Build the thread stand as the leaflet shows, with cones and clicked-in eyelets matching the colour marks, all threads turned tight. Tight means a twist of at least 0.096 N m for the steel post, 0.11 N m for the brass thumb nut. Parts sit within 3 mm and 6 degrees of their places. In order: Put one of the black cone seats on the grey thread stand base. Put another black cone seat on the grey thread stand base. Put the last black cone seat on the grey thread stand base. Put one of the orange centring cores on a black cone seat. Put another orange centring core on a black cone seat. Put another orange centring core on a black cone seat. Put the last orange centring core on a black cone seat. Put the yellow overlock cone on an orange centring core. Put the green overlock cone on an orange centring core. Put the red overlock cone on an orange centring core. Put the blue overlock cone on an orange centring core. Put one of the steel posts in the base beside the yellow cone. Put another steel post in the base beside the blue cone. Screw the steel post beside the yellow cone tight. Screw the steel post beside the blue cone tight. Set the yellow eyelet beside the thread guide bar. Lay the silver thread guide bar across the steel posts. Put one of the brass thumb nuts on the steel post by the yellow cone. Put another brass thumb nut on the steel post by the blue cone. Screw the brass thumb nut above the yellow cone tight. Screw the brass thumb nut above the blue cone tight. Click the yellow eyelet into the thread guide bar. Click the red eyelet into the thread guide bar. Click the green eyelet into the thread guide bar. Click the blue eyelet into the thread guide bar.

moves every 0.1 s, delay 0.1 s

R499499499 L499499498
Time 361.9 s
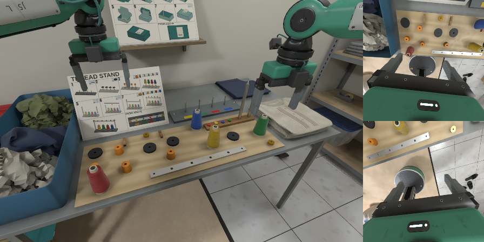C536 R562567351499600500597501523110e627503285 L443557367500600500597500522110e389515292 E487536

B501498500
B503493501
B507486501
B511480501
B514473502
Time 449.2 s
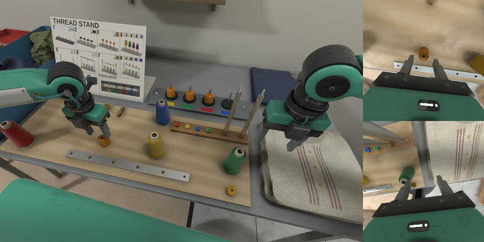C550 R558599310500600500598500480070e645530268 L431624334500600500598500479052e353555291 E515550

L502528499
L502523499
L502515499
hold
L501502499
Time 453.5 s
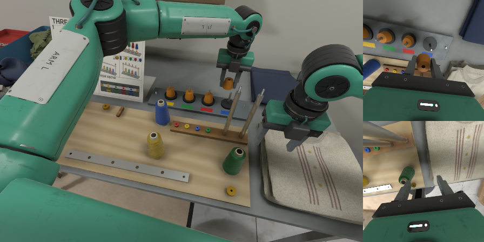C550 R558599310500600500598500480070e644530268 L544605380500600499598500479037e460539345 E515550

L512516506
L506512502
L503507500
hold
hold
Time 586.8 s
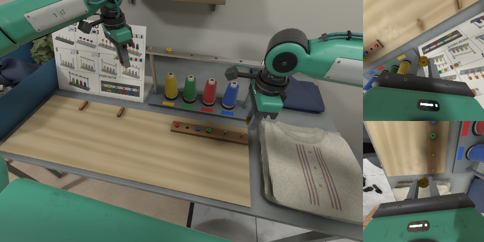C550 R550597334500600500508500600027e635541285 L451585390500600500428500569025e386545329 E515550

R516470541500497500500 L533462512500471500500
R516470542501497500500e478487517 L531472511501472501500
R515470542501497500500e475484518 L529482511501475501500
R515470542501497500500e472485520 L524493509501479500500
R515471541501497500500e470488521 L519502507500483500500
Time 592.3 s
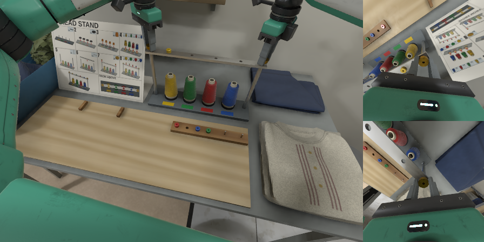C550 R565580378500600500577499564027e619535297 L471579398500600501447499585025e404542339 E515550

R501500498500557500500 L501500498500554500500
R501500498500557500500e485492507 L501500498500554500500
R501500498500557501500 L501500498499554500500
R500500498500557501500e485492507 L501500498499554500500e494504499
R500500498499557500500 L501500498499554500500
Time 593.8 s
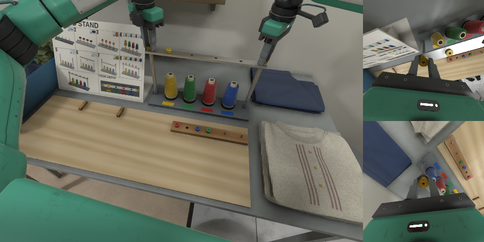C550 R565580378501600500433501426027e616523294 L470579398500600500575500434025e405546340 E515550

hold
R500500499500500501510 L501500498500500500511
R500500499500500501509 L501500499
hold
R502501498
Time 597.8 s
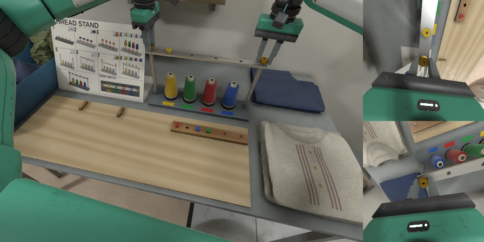C550 R565580378500600500413500550025e619540298 L471579399500600500452500412025e404539338 E515550

R501501498500555500500 L501500499500555500500
R501501498500556500500 L501500498500556500500
R501501499499556500500e485494508 L501500498500556500500
R501501499499556500500 L501500499499556500500
R501501498500556500500e486493507 L501500499499555500500
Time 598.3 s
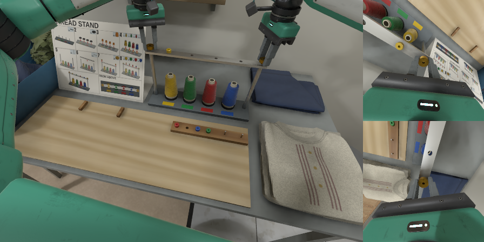C550 R565580378500600500491500600025e619538298 L471579399500600500401500489025e404540339 E515550

R501501498500556500500 L501500498500555500500
R501501498500556500500 L501500498500555500500e494504498
R501501499499556500500 L501500499500556500500
R501501498500555501500e485492509 L501500498500556500500
R500501498500556500500 L501500498500555500500
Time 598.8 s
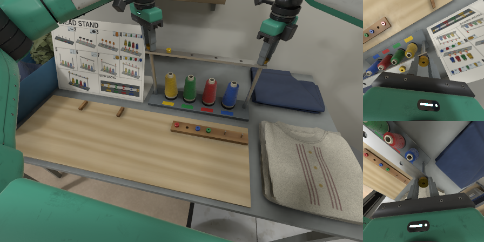C550 R565580378501600500588499548025e619534297 L471579399500600500450500587025e404542339 E515550

R501501499500556500500 L501500499500555500500
R501501499500555501500e486493507 L501500499500555500500
R501501498500556501500 L501500499500556500500
R500501498500556500500 L501500499500556500500
R501501499500556500500e485493507 L501500499500556501500
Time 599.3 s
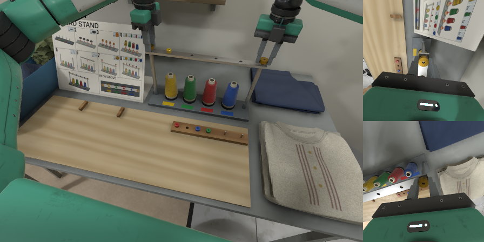C550 R565580378501600500584500446025e618531296 L471579399500600500551500586025e404544339 E515550

R501501499500556501500 L501500499500556501500
R501501498500556501500e485491507 L501501499499555500500
R501501498500556500500 L501501499499555500500
R500501499500556500500 L501501499500556500500e494503498
R500501499500556500500 L501501499500556500500
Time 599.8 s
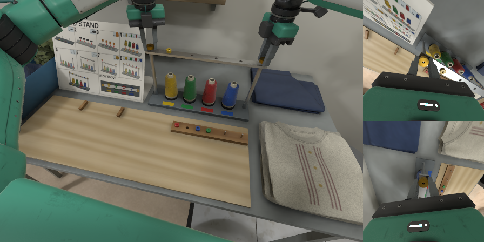C550 R565580378500600500493500400025e617527295 L471579399500600500600500497025e404545340 E515550

R501501498500556500500e483490507 L501501499500555500500
R501501498500552501500 L501501499500551500500
R501501499500532500500 L501501499500533500500
R501501499499511500500
hold
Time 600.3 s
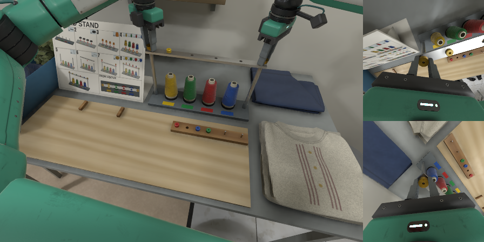C550 R565580378501600500429501429025e616524295 L471579399500600500574500433025e405545340 E515550

hold
R500501498500500501511 L501500499500500501511
hold
hold
L501500498
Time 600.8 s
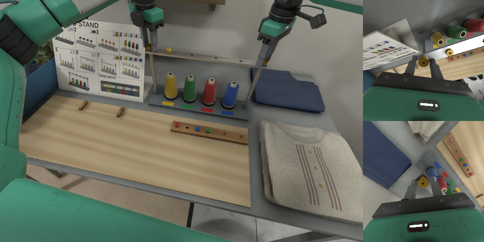C550 R565580378500600500429500429036e616524295 L471579399499600500574500433036e405545340 E515550

R502500498500487500500 L501500498500487500500
R502500498501465500500e488503510 L501500498500465500500
R501501499501450500500 L501500499501450500500
R501501499500445500500 L501500499501445500500
R502501499500445500500e489508511 L501500498500445500500e493500496
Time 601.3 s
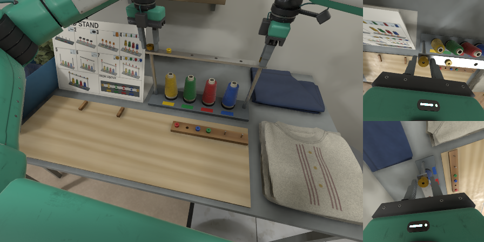C550 R565580378500600500488500401036e617527295 L471579399500600500600500493036e405545340 E515550

R501500498501445500500 L501500499500445500500
R501500498501444500500e489506510 L501500499501444500500
R501501498500444500500 L501500498501444500500
R501501499500445500500e487506511 L501500498500445500500
R501501499500445500500 L501500499500445500500
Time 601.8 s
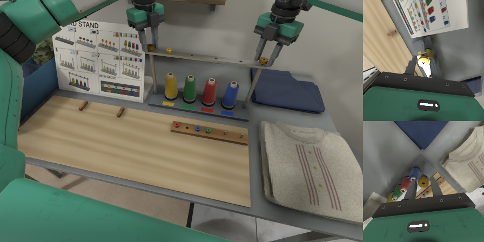C550 R565580378500600500581500441036e618531296 L471580399500600500555500583036e404544339 E515550

R501501499500444500500 L501500499501444500500
R501501498501445500500e488504509 L501500498501445500500
R501501498501445500500 L501500498500445500500e494499497
R501500498500445500500 L501500498500445500500
R501501498500445500500 L501500499501445500500
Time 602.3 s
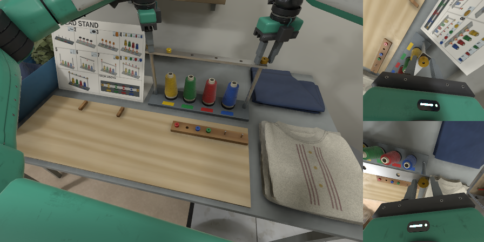C550 R565580378500600500591500541036e619534297 L471579398500600500455500589036e404542339 E515550

R501501499501444500500e487503510 L501501499501444500500
R501501499501444500500 L501500499500444500500
R501500498500444500500 L501499498500444500500
R501501498500445500500e487502509 L501500499500445500500
R501501499501445500500 L501501499500445500500
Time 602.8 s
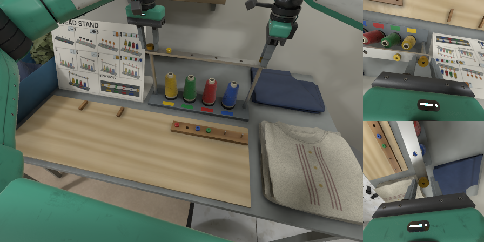C550 R565580378500600500509500600036e619537297 L471579399500600500400500504036e404541339 E515550

R501500498501445500500 L501500498501445500500e493499497
R501501498500445500500 L501500498501445501500
R501501498500444500500e486503510 L501499499500444501500
R501501499501444500500 L501500499500444500500
R501500499501445500500e487501509 L501501499500445500500
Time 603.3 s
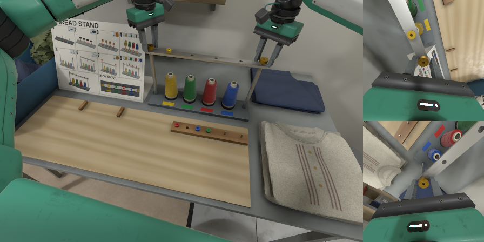C550 R565580378500600500417500556036e619540298 L471579399500600500448500415036e404539338 E515550

R501501498500445500500 L501500498500445500500
R501501498500457500464 L501500498501457500464
R501501499501479500500e487498508 L501500499501479500500
L501500499500495500500e495500498
hold
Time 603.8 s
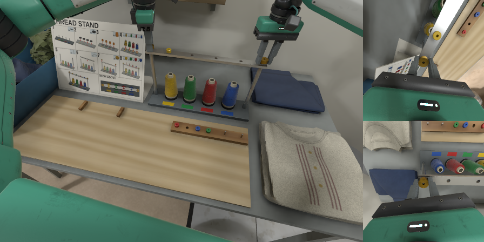C550 R565580378501600500400501499025e619540298 L471580399500600500506500400025e404538338 E515550

R501500499500513500500 L501500499500513500500
R501500499500536500500 L501500499500535500500
R501500499500551500500e487496507 L501500498499551500500
R501500499500555500500 L501500498499555500500
R501500498500555500500e487494507 L501500498500555500500
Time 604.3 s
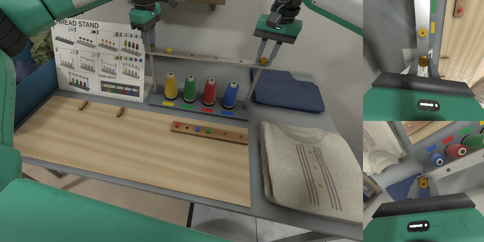C550 R565581378501600500415500553025e619540298 L471580399500600500451500413025e404539338 E515550

R501501498500555500500 L501500498499555500500
R501501499500555500500e486493507 L501500498499555500500
R501501499500555500500 L501500499500555500500
R501501498500556500500 L501500499500556500500
R501501498500556500500e487493506 L501500498500556501500
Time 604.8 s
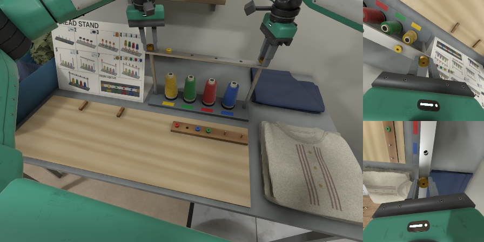C550 R565581378501600500504500600025e619538298 L471580399500600500400500499025e404541339 E515550

R501501498500555501500 L501500498500555501500
R501501498500555500500 L501500499499555500500e495504498
R501501498500556500500 L501500499500555500500
R501501498500556501500e486493508 L501500498500555500500
R501501499500555501500 L501500499500556501500
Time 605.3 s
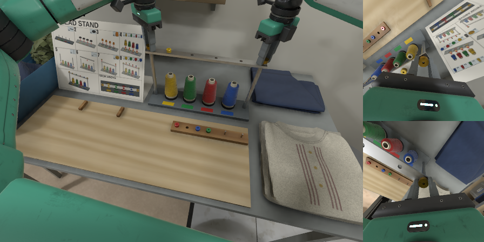C550 R565580378501600500594499535025e619534297 L471580398500600500459500591025e404542339 E515550

R501501498500555500500e485493508 L501500499500556501500
R501501498500555501500 L501500499500555500500
R501501498500555501500e485492508 L501500498500555500500
R500501498500556501500 L501500498500555500500
R500501498500556500500 L501500499499555500500
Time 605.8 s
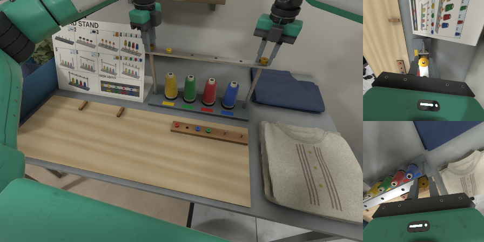C550 R565581378501600501576500435025e618531296 L471580398500600501560499580025e404544339 E515550

R500501498500555501500e485492507 L501500499499555501500
R500501498500555501500 L501500499500556500500
R500501499500555500500 L501500499500555500500e494503498
R500501499500555501500 L501500499500555501500
R500501498500556501500e484492507 L501500499500556500500
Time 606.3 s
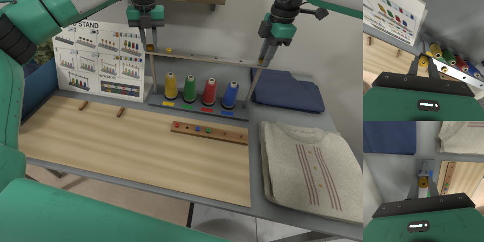C550 R565581378501600500482501402025e617527295 L471580399500600500599500487025e404545340 E515550

R500501498500556500500 L501500499500555500500
R500501499500543500500 L501500499500542501500
R500501499500520501500 L501500499500520501500
hold
L501500499500501500500
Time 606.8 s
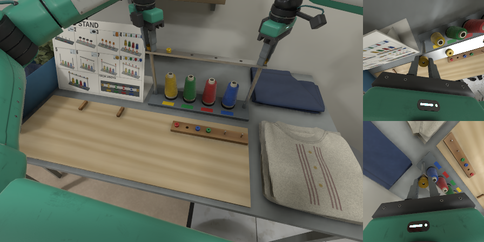C550 R565580378501600501428501430025e616524295 L471580399500600500574500433025e405546340 E515550

hold
hold
R500500499500499500511 L501500499500500500511
hold
hold
R502501498500500501500
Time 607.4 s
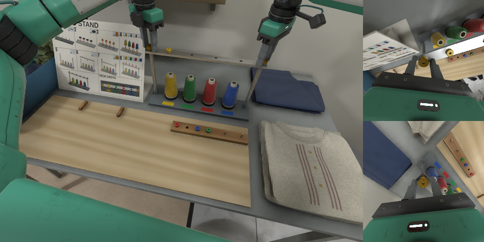C550 R565580378501600500429501430036e616524295 L471580399500600500574500433036e405546340 E515550

R502501498500487501500 L501500498500487501500
R501500498500465500500e488503509 L501500498500465501500
R501501498500450500500 L501500498500450500500
R501501498500445500500e489507510 L501500498501445500500e493499497
R501501499500444500500 L501500499501444500500
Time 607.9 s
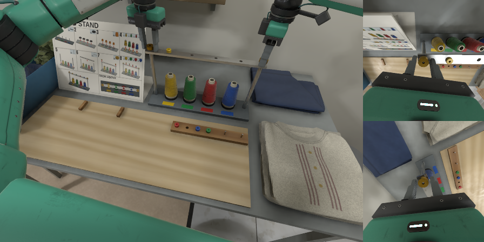C550 R565581378500600500477500403036e617527295 L471580398500600500598500482036e405545340 E515550

R502500499501445500500 L501500499501444500500
R501501498501445500500e490507509 L501500499500445500500
R501501498500444500500 L501500499500445500500
R501500499500444500500e488506510 L501500498501444500500
R501501499500445500500 L501500498501444500500
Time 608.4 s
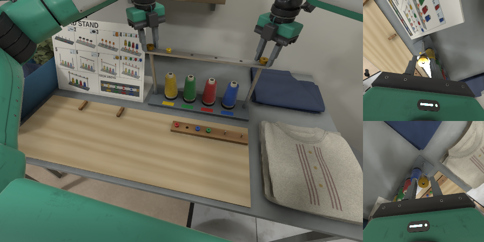C550 R565580378500600500574500433036e618531296 L471579399499600500563500578036e404544339 E515550

R501501498500445500500e487504510 L501500499500445500500
R501501498500445500500 L501501499500445500500
R501500499500445500500 L501500498501445500500e493499497
R501501499500444500500 L501500498501445500500
R501501498501444500500e488503509 L501500499501444500500
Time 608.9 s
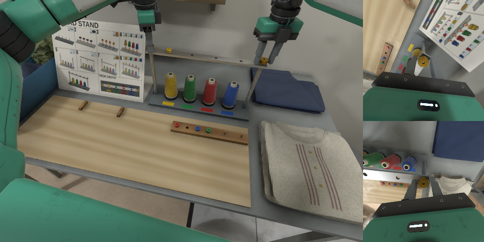C550 R565581378500600500595500531036e619535297 L471580398500600500464500593036e404542339 E515550

R501501498501445500500 L501500499500444500500
R501500498500445500500 L501499499500445500500
R501501498500444500500e487503510 L501500499501445500500
R501501499501445500500 L501501498501445500500
R501500499501445500500e487502509 L501500498500444500500e494499497
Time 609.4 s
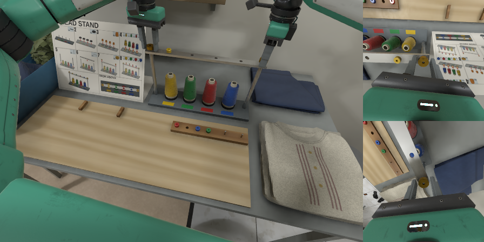C550 R565581378500600500519500598036e619538297 L471580399500600501401500514036e404542339 E515550

R501501498500445500500 L501500498500445500500
R501500498500444500500e486502510 L501500499500445500500
R501501499500445500500 L501500499500445500500
R501501499501445500500e487503510 L501500499500444501500
R501501498501445500500 L501500499500444501500
